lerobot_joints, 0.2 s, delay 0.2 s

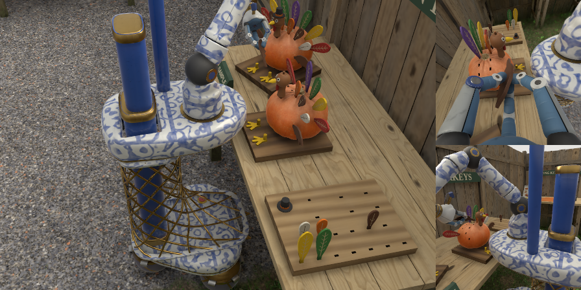R joints -29 39 39 100 -40 113 -60, 319 178 308, 2 -89 -46, -79 27 -56, 1, tips 0 -11 145, 5 5 144, -5 5 144. Torso joints 515. Base. Camera -174 -1303 1230, 16 72 -68, 98 -21 0
{"j1.pos": -29.2, "j2.pos": 38.6, "j3.pos": 38.7, "j4.pos": 100.5, "j5.pos": -40.1, "j6.pos": 113.2, "j7.pos": -60.3, "grip.pos": 1, "thumb_x.pos": 0.0, "thumb_y.pos": -11.1, "thumb_z.pos": 145.2, "index_x.pos": 5.4, "index_y.pos": 5.1, "index_z.pos": 143.6, "middle_x.pos": -5.1, "middle_y.pos": 5.1, "middle_z.pos": 143.5, "t1.pos": 515.4, "forward.pos": 0.0, "left.pos": 0.0, "turn_left.pos": 0.0}

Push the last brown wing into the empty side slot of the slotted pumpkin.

{"j1.pos": -41.1, "j2.pos": 48.9, "j3.pos": 26.9, "j4.pos": 88.7, "j5.pos": -40.3, "j6.pos": 114.5, "j7.pos": -78.5, "grip.pos": 9, "thumb_x.pos": 0.0, "thumb_y.pos": 9.0, "thumb_z.pos": 133.2, "index_x.pos": -15.6, "index_y.pos": -8.9, "index_z.pos": 126.6, "middle_x.pos": 14.9, "middle_y.pos": -8.9, "middle_z.pos": 126.5, "t1.pos": 516.1, "forward.pos": 0.0, "left.pos": 0.0, "turn_left.pos": 0.0}
